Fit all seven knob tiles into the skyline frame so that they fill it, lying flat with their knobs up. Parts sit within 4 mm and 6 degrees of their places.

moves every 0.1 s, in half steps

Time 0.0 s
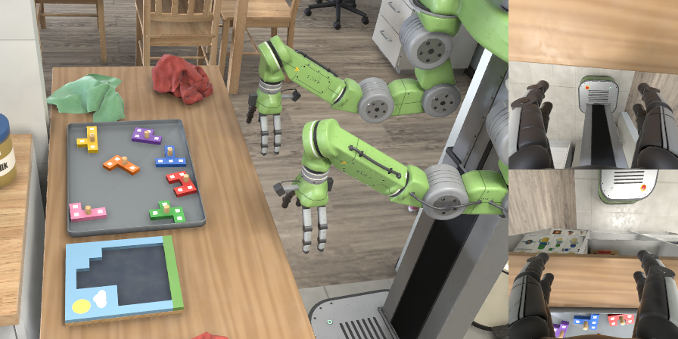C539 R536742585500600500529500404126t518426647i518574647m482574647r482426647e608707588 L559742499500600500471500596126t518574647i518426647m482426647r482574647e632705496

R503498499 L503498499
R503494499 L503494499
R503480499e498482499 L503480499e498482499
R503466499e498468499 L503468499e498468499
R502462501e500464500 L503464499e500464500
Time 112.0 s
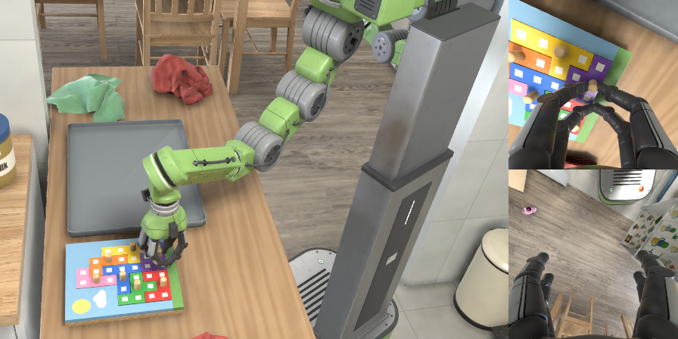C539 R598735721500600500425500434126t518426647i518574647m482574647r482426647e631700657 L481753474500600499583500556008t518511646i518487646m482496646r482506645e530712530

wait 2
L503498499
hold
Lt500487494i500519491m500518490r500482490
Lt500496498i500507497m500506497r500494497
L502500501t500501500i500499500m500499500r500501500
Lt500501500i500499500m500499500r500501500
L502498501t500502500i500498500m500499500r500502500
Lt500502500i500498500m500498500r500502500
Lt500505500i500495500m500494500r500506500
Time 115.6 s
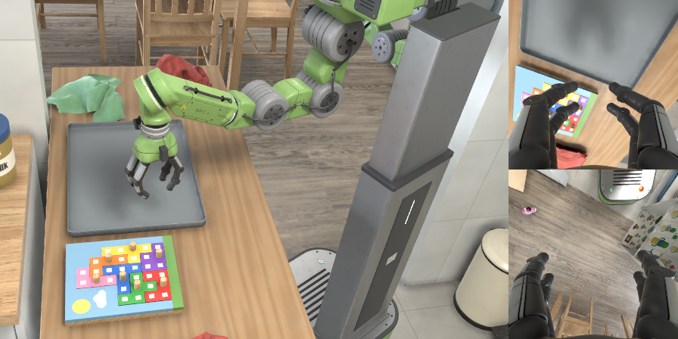C539 R598735721500600500425500434126t518426647i518574647m482574647r482426647e631700657 L471728505500600499583500556044t518530647i518470646m482470647r482530647e530693547

hold
hold
hold
hold
hold
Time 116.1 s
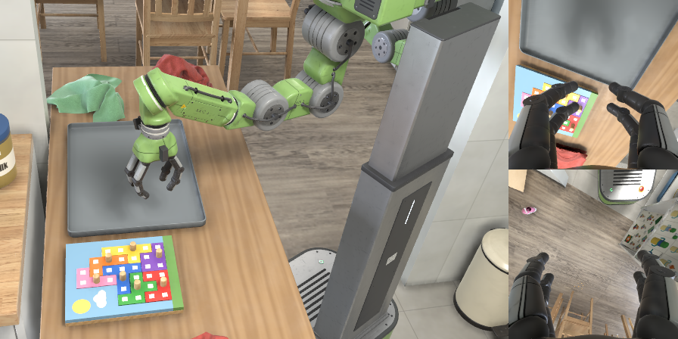C539 R598735721500600500425500434126t518426647i518574647m482574647r482426647e631700657 L471728505500600499583500556044t518530647i518470646m482470647r482530647e530693547

done
